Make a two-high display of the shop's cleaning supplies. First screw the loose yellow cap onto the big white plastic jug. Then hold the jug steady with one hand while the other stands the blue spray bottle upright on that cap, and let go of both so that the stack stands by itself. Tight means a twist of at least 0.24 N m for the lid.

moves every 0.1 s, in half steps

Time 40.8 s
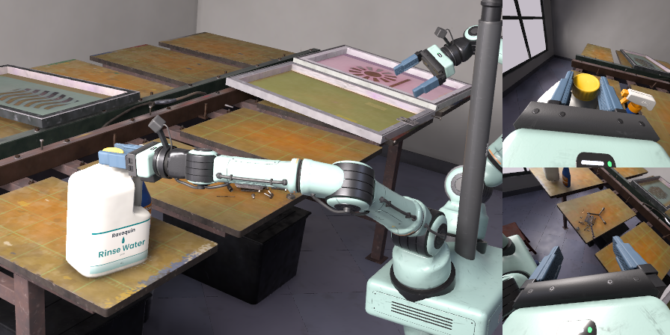C521 R617626761418555482459466585094e705613711 L435644629411512544544500590046e562637595

L549470503501512502500
L547472502501510504500
L545474503501510504500
L542476505502510507500
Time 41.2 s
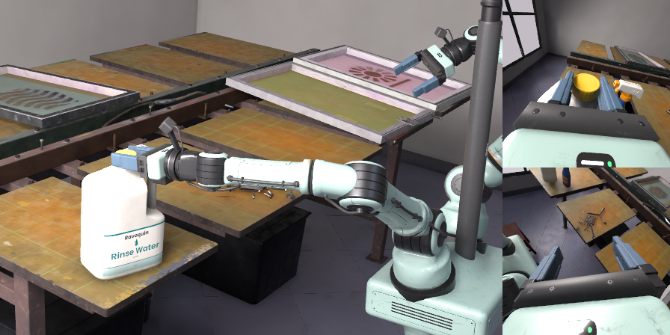C521 R617626761418555482459466585094e705613711 L442645628414514549549500587046e568635591

L538476505
L532478506503506505500
L525478506501506502500
hold
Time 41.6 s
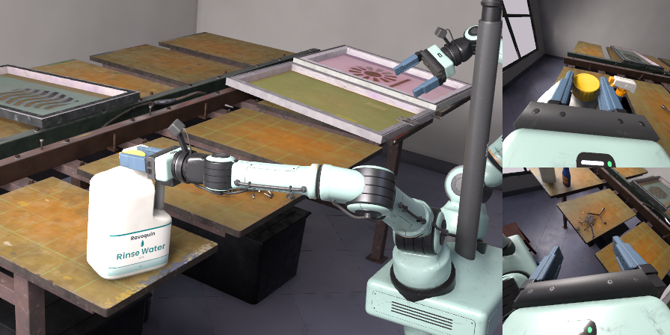C521 R617626761418555482459466585094e705613711 L446644628416512552553500585046e571636588

hold
L511478505
hold
hold
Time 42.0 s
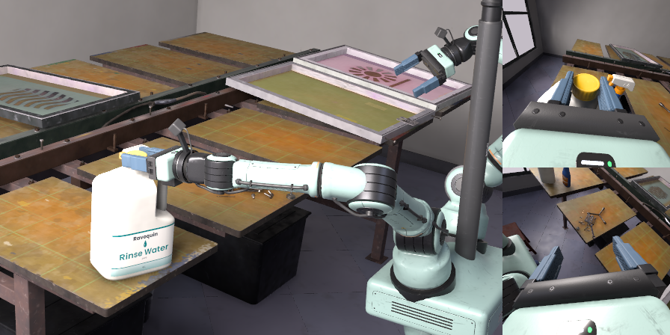C521 R617626761418555482459466585094e705613711 L447645628416514553553500585046e571635588

hold
L511478505
L513478506
L515478505
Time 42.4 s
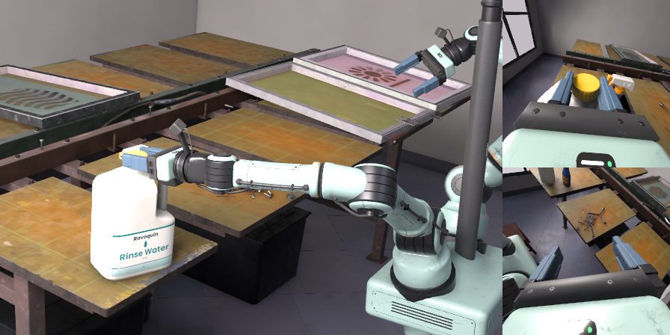C521 R617626761418555482459466585094e705613711 L447645628416513553553500585046e571635588

hold
L513478504
L509478505
L503480505
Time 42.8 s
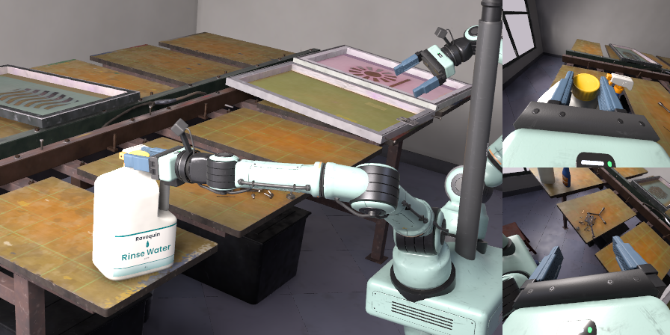C521 R617626761418555482459466585094e705613711 L448645628416514553553500585046e572635587

L496484505
L494494505
L497506503
L499516502
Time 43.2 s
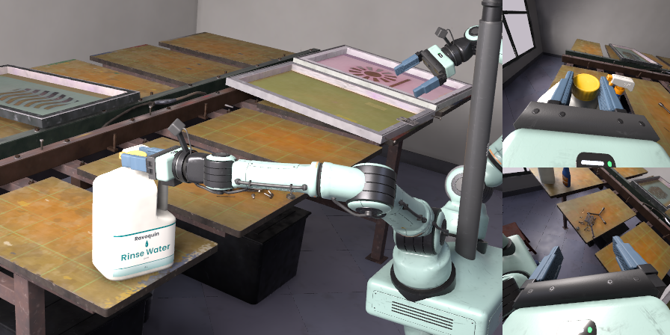C521 R617626761418555482459466585094e705613711 L446645629416513553553500585047e570636588

L502524499
L502526499
L502536501500500500519
hold
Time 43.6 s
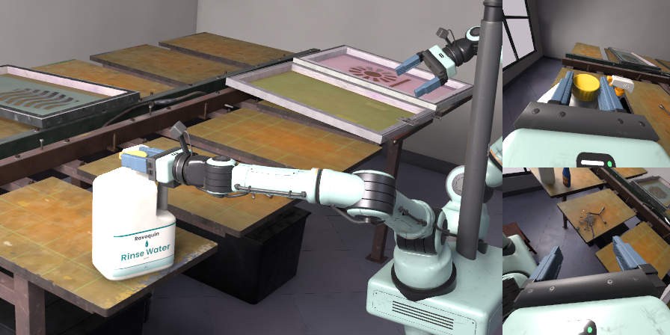C521 R618626761418555482459466585094e705613711 L446645629416510553553500585047e570638586

hold
hold
hold
hold
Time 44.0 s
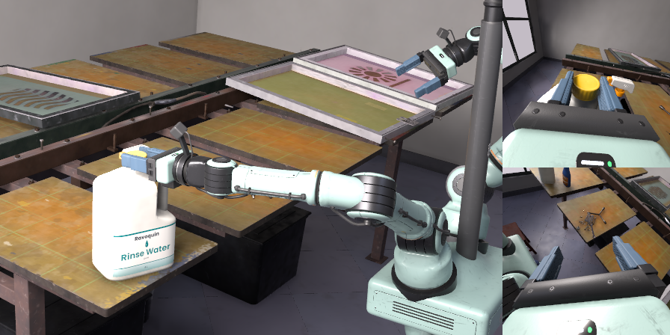C521 R618626761418555482459466585094e705613711 L447645629416509553553500585052e570639586

hold
hold
L501510496499500498508
L507506490
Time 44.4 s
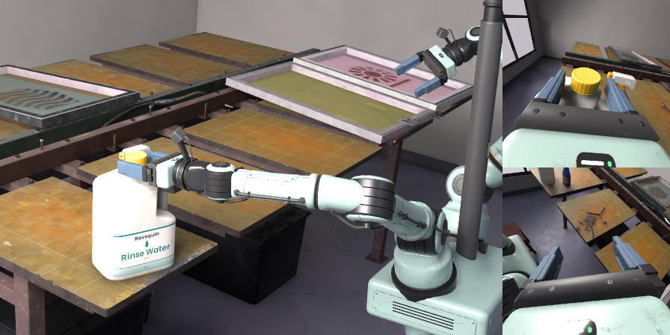C521 R618626762418555482459466585094e705613711 L447648629416511553554500584074e570640585

L519496487501500498516
L539488483501498498500
L559484485499496498504
L578494499497490495500
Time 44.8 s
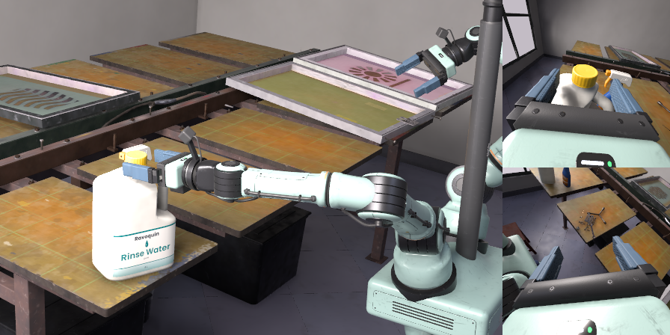C521 R618626762418555482459466585094e705613711 L453647626415512552552500585094e576637583

L588512521496486493500
L590534542497482489500
L581550556498478487500
L567566567496478486500
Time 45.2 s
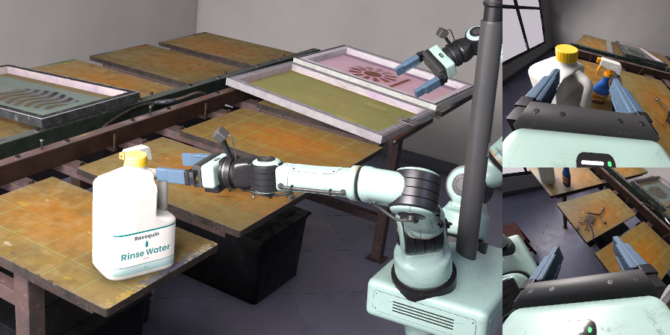C521 R618626762418555482459466585094e705613711 L469651633411518542542498591094e590632580

L552576575495478488500e493500502
L535584578495478488500e460502515
L518588579496476486500e432500529
L502592576496478486500e411502546
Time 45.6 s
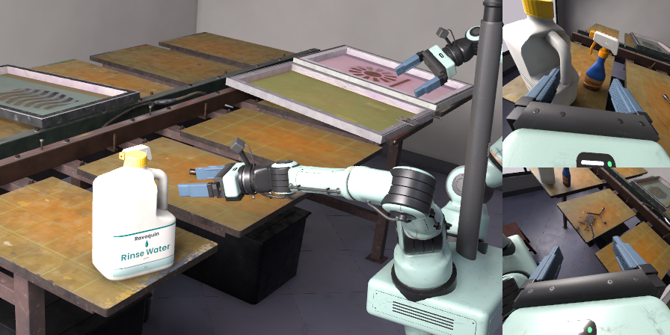C521 R618626762418555482459466585094e705613711 L477667647408526528528498596094e585633582

L488594574495478488500
L474594570497480489500
L463590566497480489500
L454586561497480489500
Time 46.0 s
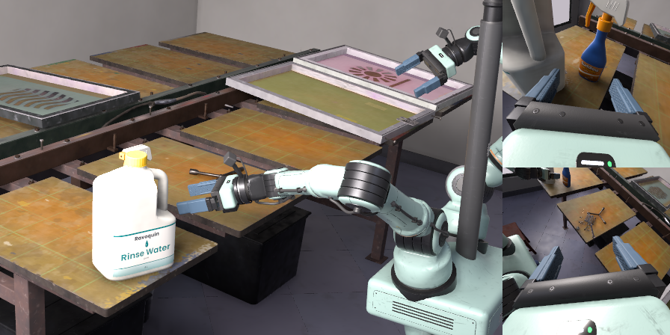C521 R618626762418555482459466585094e705613711 L473684660407534514515498599094e564637593

L452580554497484491500
L460564542496488493500
L472544529497492495500
L485520514
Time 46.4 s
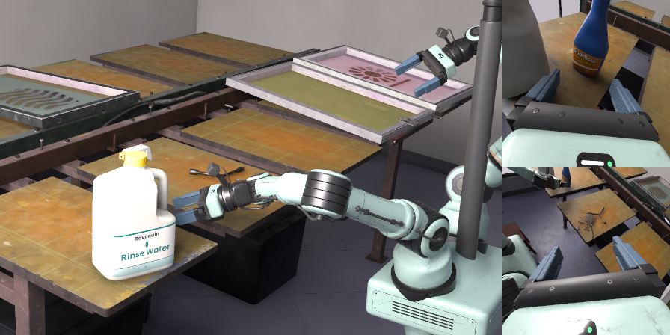C521 R617626762418555482459466585094e705613711 L465697669408539505506500600094e550647603

hold
L500500500
hold
hold
L500500500
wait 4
L498500499
hold
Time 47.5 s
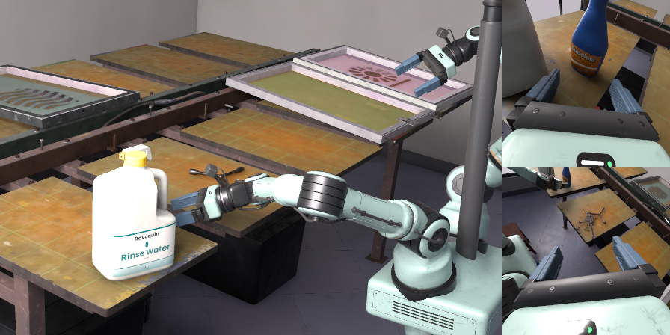C521 R618626762418555482459466585094e705613711 L464698669408539505505500600094e549648604

hold
hold
L492498500
L482498499
L463498499
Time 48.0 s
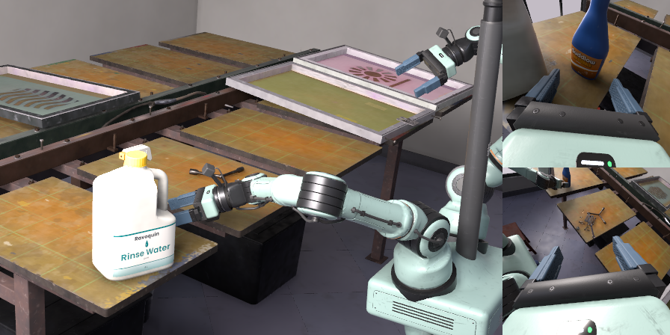C521 R618626762418555482459466585094e705613711 L462698669408539504505500600094e548648604

L448498499
L435500501500502500500
L430504502
L430512502
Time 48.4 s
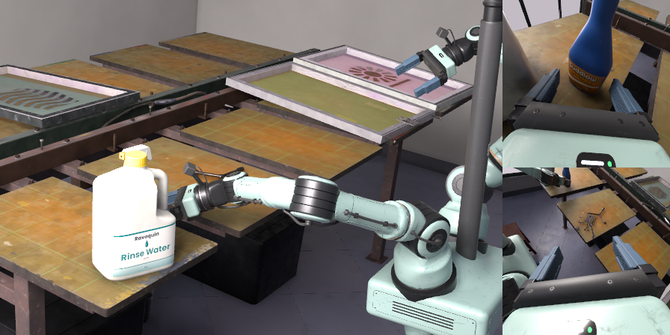C521 R618626762418555482459466585094e705613711 L450698669408539505506500600094e545652607

L434514503
L443514503
L453510504
L466508502
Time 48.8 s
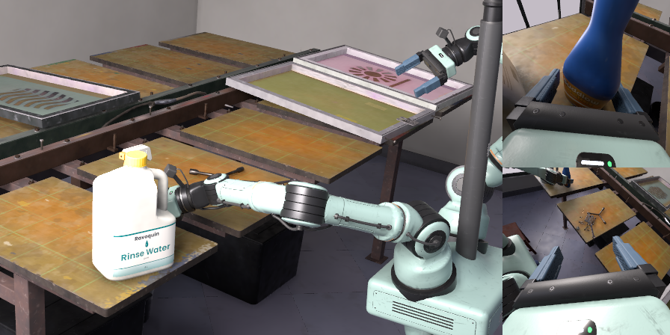C521 R618626762418555482459466585094e705613711 L439700670408539505506500600094e541657611

L479504500
L490502499
hold
hold
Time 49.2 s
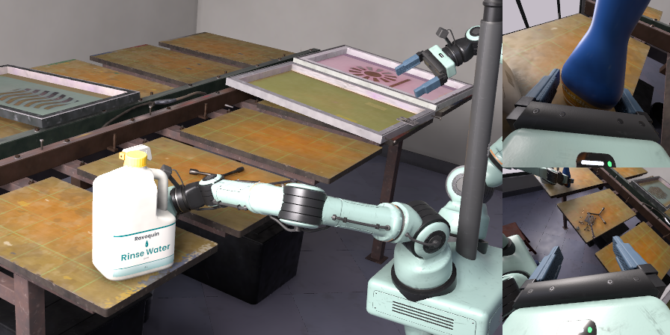C521 R618626762418555482459466585094e705613711 L437701670408539505506500600094e540659613

L500500500500500500460
L500500500500500500460
L500500500500500500460
L500498500500500500490
L500498500500500500490
L500498500500500500490
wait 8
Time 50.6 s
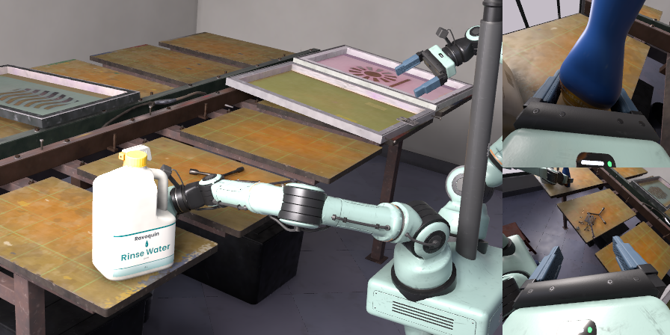C521 R618626762418555482459466585094e705613711 L437701670408539506506500600080e540659613

R488504490498500501500 L500488500
R474508477498500501494 L500476500e502492499
R450514458494498505500 L501450502
R431520439492498506494 L504430501500498500500
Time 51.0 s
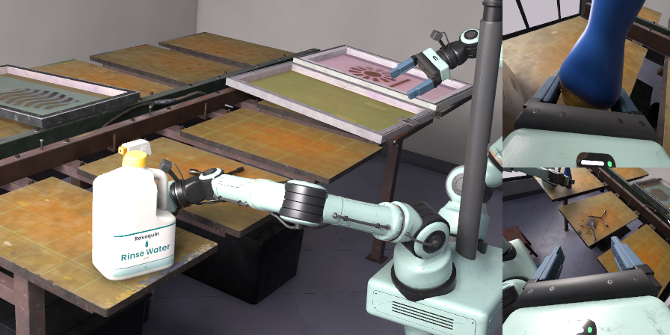C521 R611628756417553480459468585082e705613711 L437696670408539505506500600080e540657613

R416526426489498507500 L507404504
R409526422489498507495 L510390503500496500500
R407528421489498507500 L513382500
R406528419489498507495 L514382494500496500500e527442506
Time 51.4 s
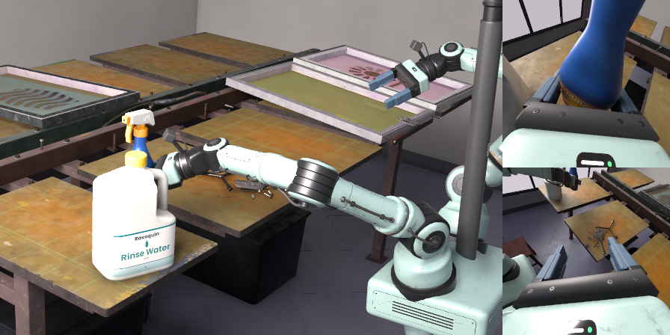C521 R594633742416548476459472587072e704612711 L439676670408540504504500600080e544645615

R406528419489498509500 L515384484500496500500
R406526419489498509495 L516384476500496500500
R406526419489498509500 L516386467499496502500
R406526419489498509495 L519388460499496502500
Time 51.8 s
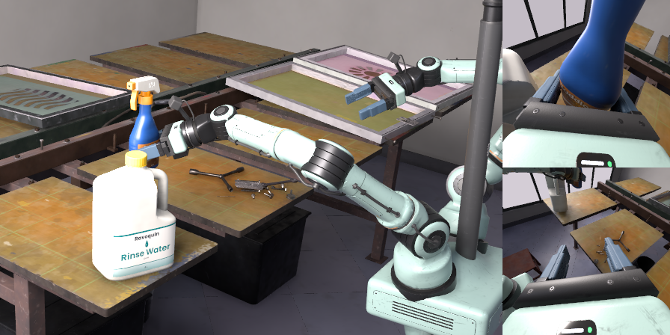C521 R576638727414541471459476588062e698609718 L442654665408539501501500600080e551635615

R406526419489498509500 L519394451500494500500
R407526421489498509495 L519400445500494500500
R419522431489498507500 L515418446e531474489
R434518444492498506500 L511436449500496500500
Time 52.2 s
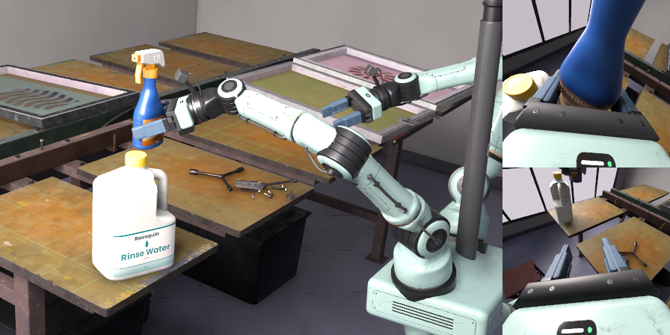C521 R559643713412535468459480589057e686605731 L445637655408540499498500600080e558627613

R444514451494500505500 L510448453500496500500
R447514454494500505497 L510452453
R450514458494500505500 L510460453499496502500
R454514461494500505500 L507468450
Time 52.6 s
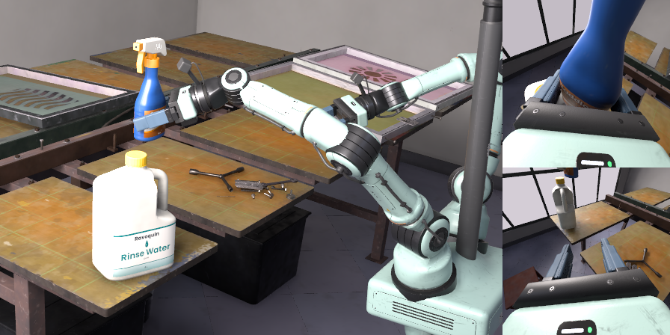C521 R549646704411532466459482590054e673604737 L447629646408539496496500600080e562624611

R454512461494500505500 L507470450500496500500
R454512461494498505500 L508476448
R451512462494498505500 L505482449500496500500
R451512462494500505500 L503490449500496500500
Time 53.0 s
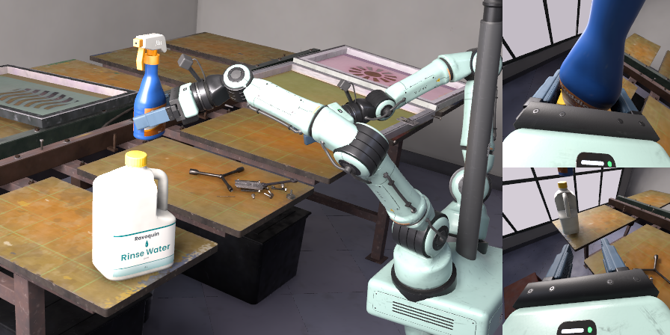C521 R540648697411528464459485590054e660604739 L448625637408539494494500600080e566623608

R450514459494500505500e431502493 L501494448500496500500
R444518451493500504500e423498470 L500498452500496500500
R431520439492498506500e413498450 L498502458
R419522431491498508500e402504437 L499504470500498500500
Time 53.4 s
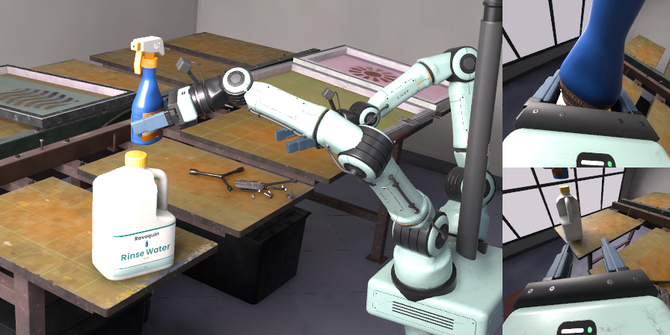C521 R528652687411524462459488590054e645604735 L447625628408539492492500600080e568623605

R412524425491498508500e396514428
R409526422489498507500e398522423
R410526420489498507500e399532421 L502496501
R407526421489498509500e404540418
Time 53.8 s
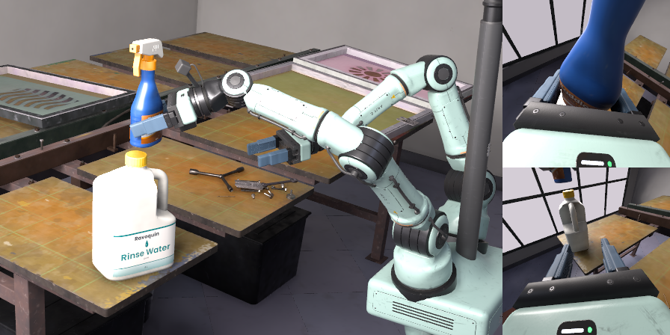C521 R511657672410518460458491590054e626608721 L447626627408539492491500600080e568623605

R407526421487498509500e408548417
R407526421487498509500e415558417
R407526421488498507500e418568418
R409526422489498507500e424576422
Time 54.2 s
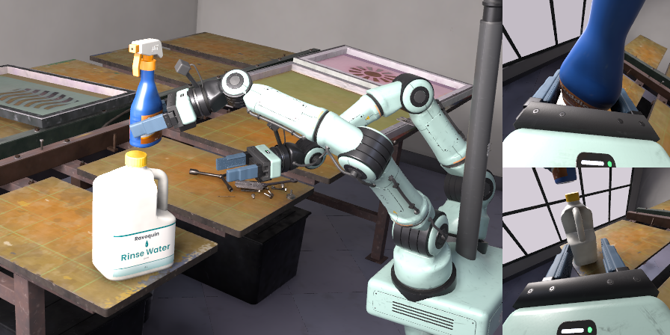C521 R493662657410510457457496590054e610618706 L447626627408540492491500600080e568623605

R413524423489498507500e431582426
R423522437489500507500e442580438
R443518455492500506500e457566457
R465510472495500503500e474544475
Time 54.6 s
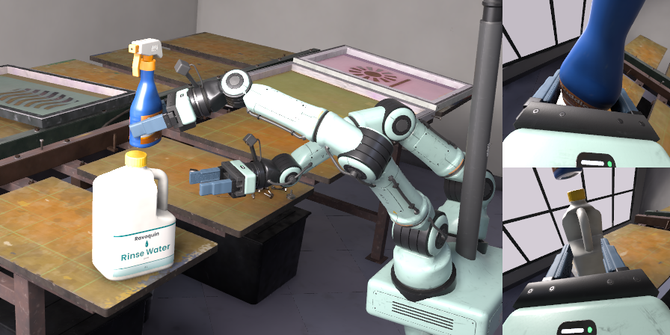C521 R480666645410504456456499590054e598632694 L447626627409540492491500600080e568623605

hold
hold
hold
R499500502
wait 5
L502498501
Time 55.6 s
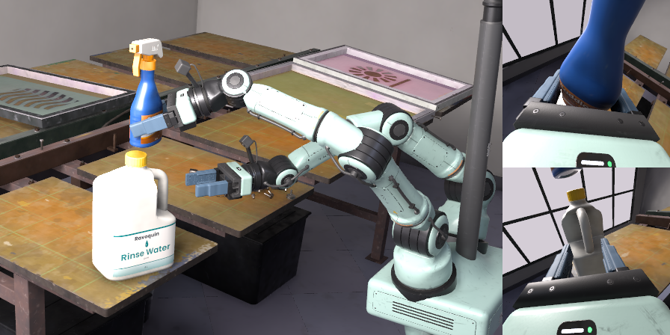C521 R478666645410504456456500590054e597635693 L447626627408540492491500600080e568623605

hold
hold
L502498501
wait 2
R494500498
R485500493498502499500e495516484
R471504487e489532469
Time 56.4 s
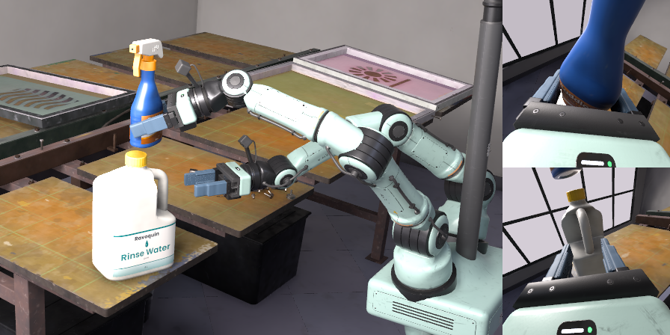C521 R477666644410504457457500590054e596636692 L447626627408539492491500600080e568623605

R460504479500504500500e482548463
R451506475e473566473 L498500499
R447508475499504502500 L491504501
R450508478 L485510500
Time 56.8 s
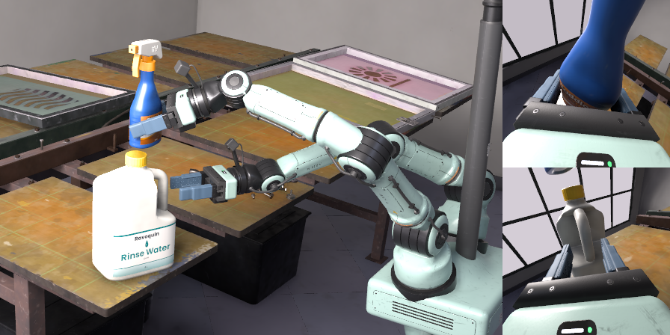C521 R468667640409504458458500591054e592648686 L447627627408540492491500600080e567624605

R458504479 L481514500
R471502487 L483516501499500502500
R482500497500500500460 L487516502
R491498501500500500460 L496512501
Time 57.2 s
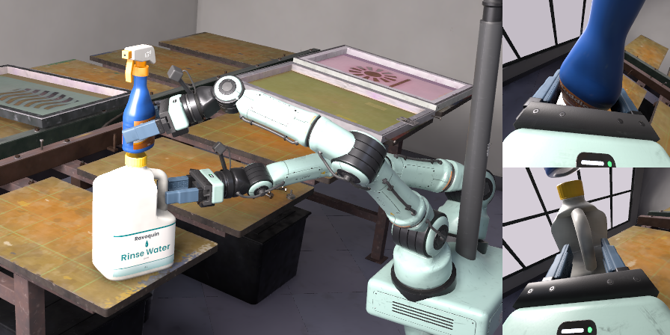C521 R462668637409503459459500591052e586663687 L443630627408539492491500600080e565626605

R497498503500500500460 L500508500
R500500500500500500476
hold
hold
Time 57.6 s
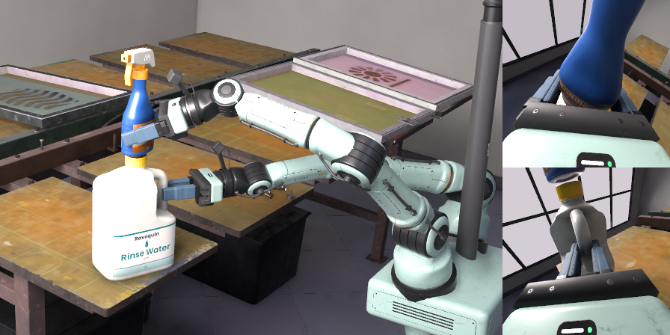C521 R462668637409503459459500591024e586665687 L443631627408539492491500600080e565626605

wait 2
L500500500
L499504502
L499506502
L499508502
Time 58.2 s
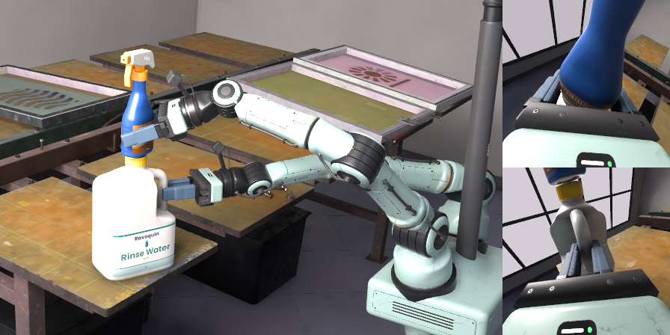C521 R462668637409503459459500591024e586664687 L443632627408539492491500600080e564626604

L500508500
L502510499
L502510499
L500498500
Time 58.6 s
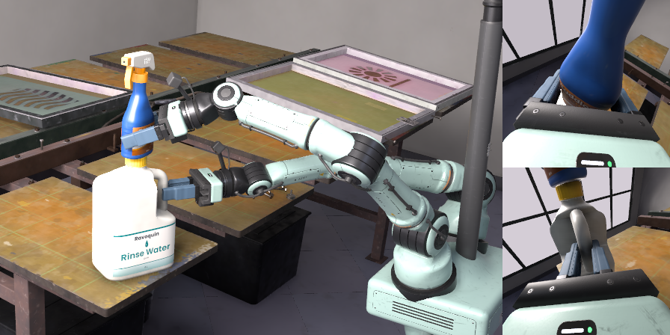C521 R462668637409503459459500591024e586665687 L443633627408538492491500600080e565626604

hold
L500498500
hold
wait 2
L501500498500500500514
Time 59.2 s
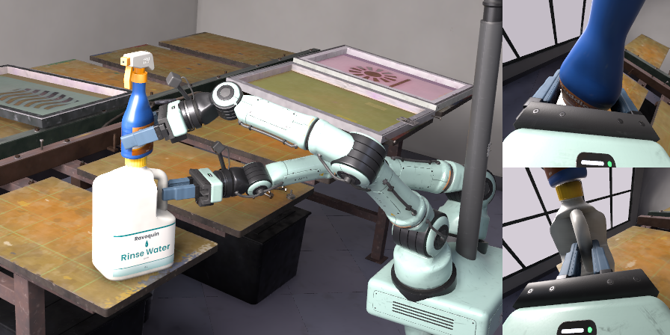C521 R462668637409503459459500591024e586665687 L443633627408539492491500600080e564626604

hold
hold
hold
L502500501
L508500500
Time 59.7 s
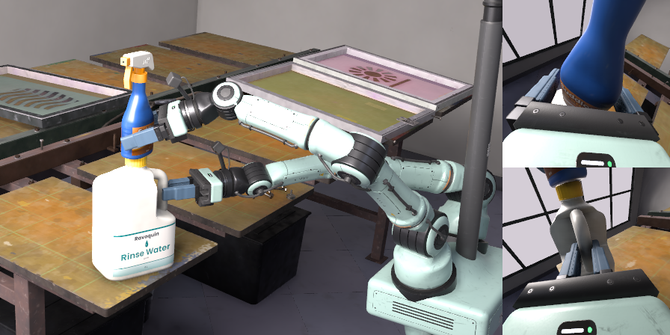C521 R462668637409503459459500591024e586665687 L443633627408539492491500600094e565626604

L518500501
L529498502
R500500500500500500530 L539496504
L547496504
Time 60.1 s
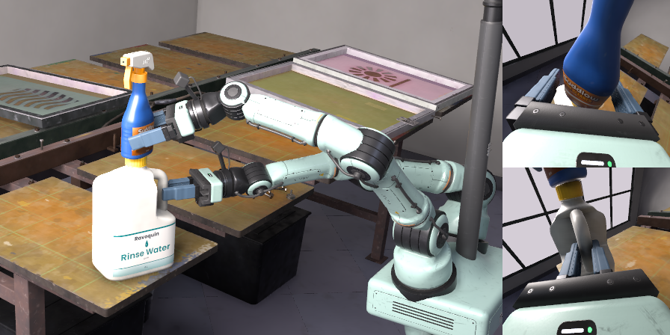C521 R462668637409503459459500591026e586665687 L448632627408539492491500600094e570623604

R506502495500498500500 L549498503
R514502494e514460488 L553500506
R525496508e528430477 L555500506
R538490526500502500500e541404475 L556500507e536502465
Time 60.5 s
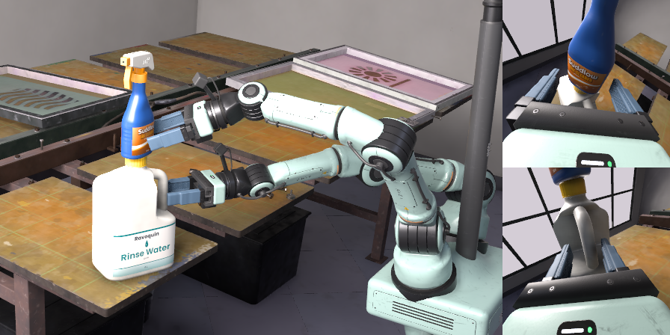C521 R464669637409503458458500591054e588658685 L458632628408539492491500600094e580617603

R552486543e551394484 L557498505e526522449
R561486554500504500500e554394496 L560496504e520530443
R565488566e555402506 L558500503e516534446
R568484577500504500500 L554508502500502500500e512538447
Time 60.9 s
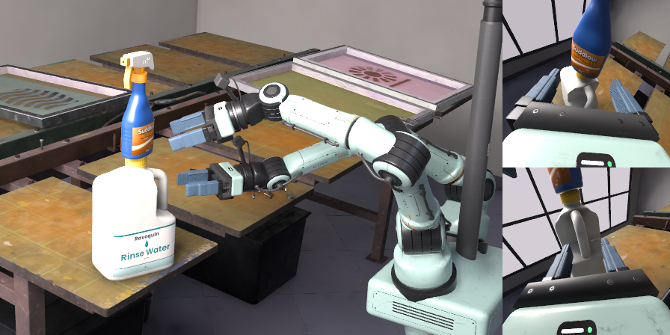C521 R475666646408503460460500592054e598639684 L469632629408539492491500600094e584622593

R570484586501504498500 L545526503501504498500e503546449
R569484590501506498500 L534552500499506496500e493556448
R567484590 L521572498500508494494e491556453
R562486584500504500500 L511590497500510492500
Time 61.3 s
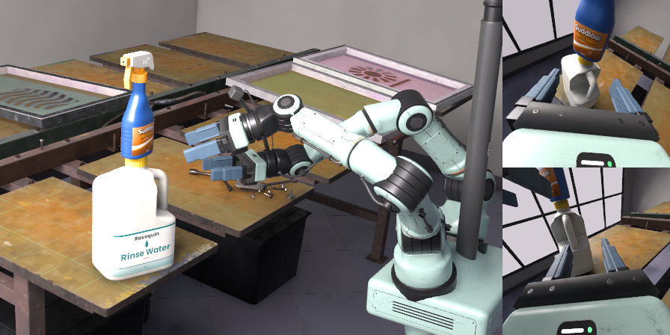C521 R488662663407503463463500593054e608624690 L476640629409540495495500600088e584631583

R554490575500504500500 L507600496500510492491
R542492553 L507602496500510492500
R526494531502502499500 L508602494500510492492
R510498514 L507602496499512491500
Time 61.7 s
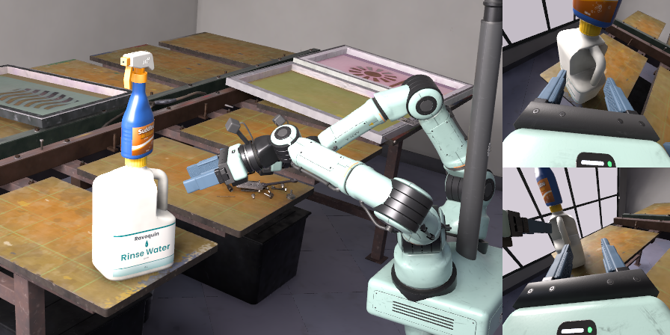C521 R496660675406503465465500594054e614617696 L477659628411545501501500600071e584639577

L507602496499512491492
L509602497500510492500
L509600497500510492496
L507596496500510492500
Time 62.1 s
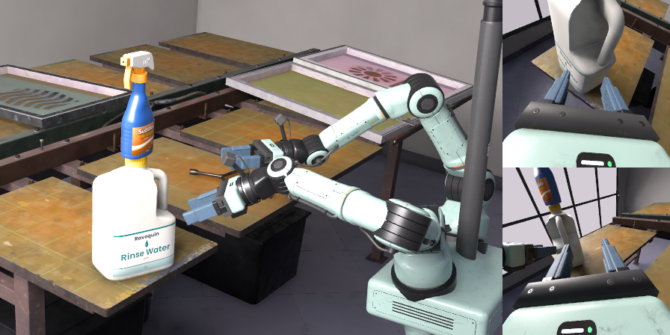C521 R497660676406504466466500594054e614616696 L479678628414550507508500600059e584648572

L507584496500510494500
L505562497499508496500
L504540499
hold
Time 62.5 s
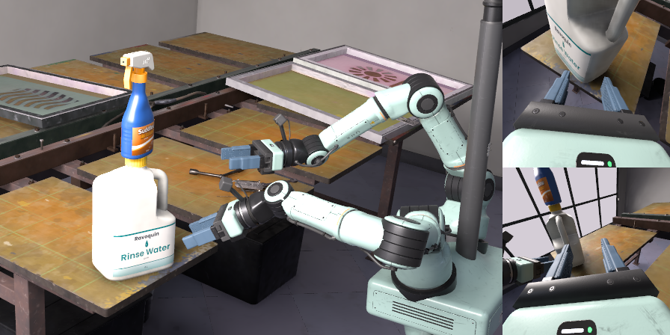C521 R497660675406504466466500594054e614616696 L480691627416552511513500599059e584654570

L502506501501500498500
hold
hold
hold
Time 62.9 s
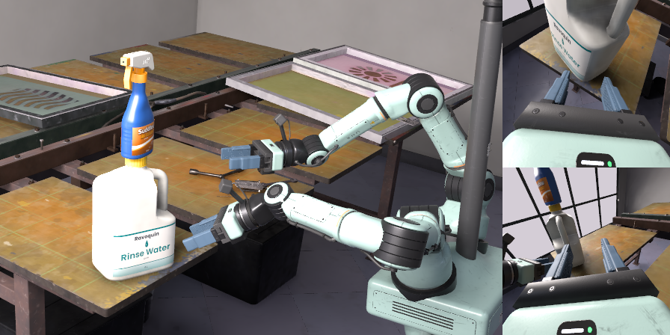C521 R497660675406504466466500594054e614616696 L480692627416553512514500599059e584654570

L494500500
L489502501
L480502502
L474502503
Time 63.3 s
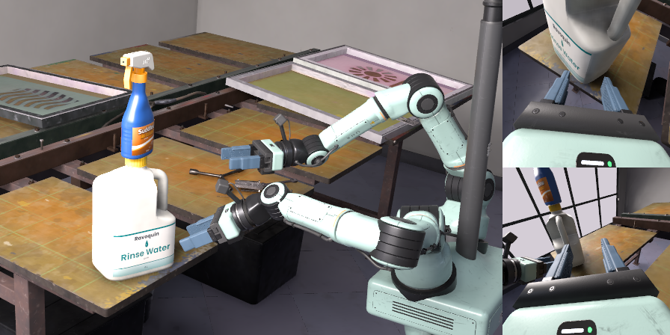C521 R497660675406504466466500594054e614616696 L478692627416553511513500599059e583655570

L467502505
L465504504
L469504505
L474502503
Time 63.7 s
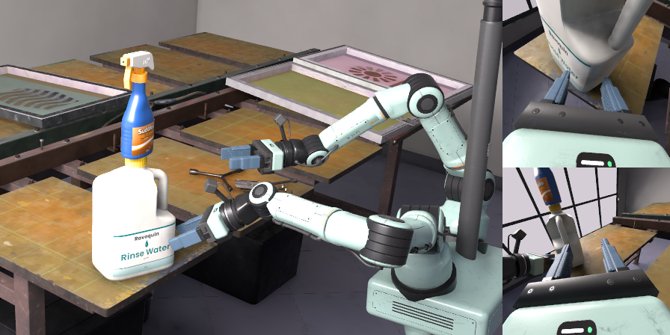C521 R497660675406504466466500594054e614616696 L472693628416553511514500599059e578655572

L480500502
L482500503
L485500502
L485500502
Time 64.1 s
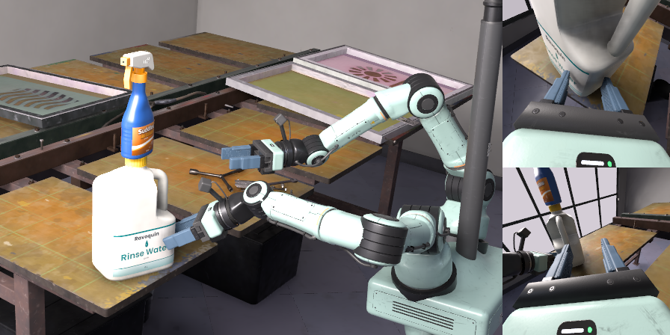C521 R497660676406504466466500594054e614616696 L469693629416553512514500599060e575655574

L482500499
L475500499499500502497
L473500498499500502508
L471500499
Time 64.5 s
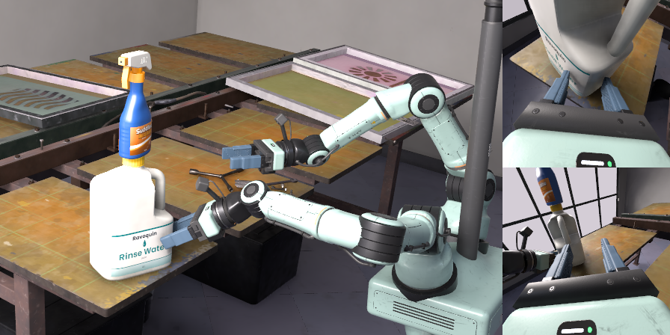C521 R497660675406504466466500594054e614616696 L467692629416553512515500599060e574655574

L471502499500498500500
L469502499
L470502497
L468502496
